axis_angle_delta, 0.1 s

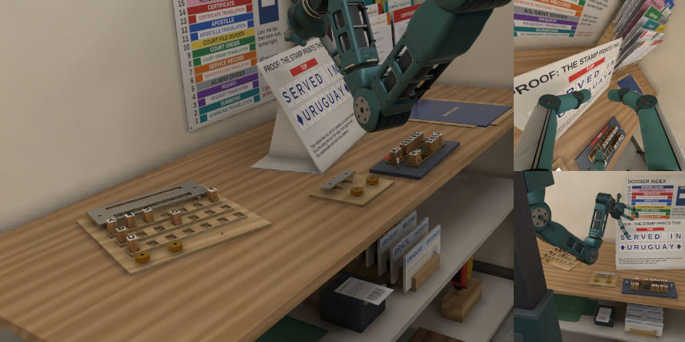R 562 -313 304, 41 -73 -55, -83 -55 12, 91, tips 0 -24 152, 20 12 152, -99 57 134. Base. Camera -237 947 519, 59 -74 -34, -80 -60 -8

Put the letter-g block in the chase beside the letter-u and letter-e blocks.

position: 3.3 3.9 4.1; rotation: -0.79 0.10 0.60 19.1; gripper: 9.1; thumb: 0.0 0.1 0.0; index: 0.0 0.0 0.0; middle: 0.0 0.0 0.0
base: 0.0 0.0 0.0
